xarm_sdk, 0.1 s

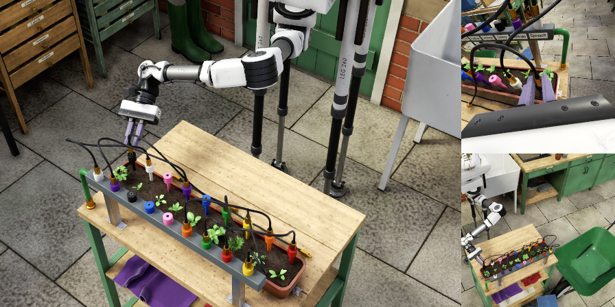R 786 -284 1000, 85 14 -51, 16 -99 1, 14. Base. Camera 1743 504 2199, -63 -30 -72, -43 90 -1
arm.set_servo_cartesian([785.7, -283.7, 1000.2, 179.1, -59.5, 10.1])
arm.set_gripper_position(111)
base.move(0.0, 0.0, 0.0)

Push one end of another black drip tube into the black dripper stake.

arm.set_servo_cartesian([787.7, -282.8, 995.2, 179.2, -59.6, 10.0])
arm.set_gripper_position(0)
